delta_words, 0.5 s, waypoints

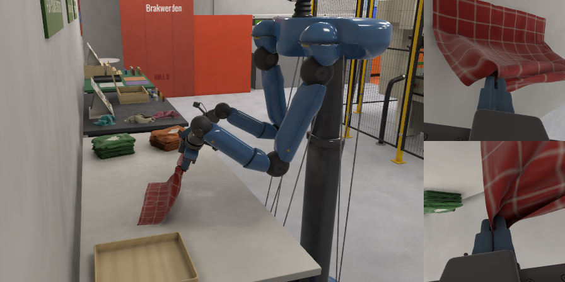R -136 551 1776, -82 55 16, -19 0 -98, 6. L -107 575 1445, -30 85 44, 8 -44 90, 2. Base. Camera 800, 0 31 95, 100 0 0

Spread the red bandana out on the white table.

R right 48 down 39 away 7 tipnear 1 cw 1 tipright 4 open 1 L right 43 down 34 away 6 tipnear 2 tipright 3 close 1 B500500500
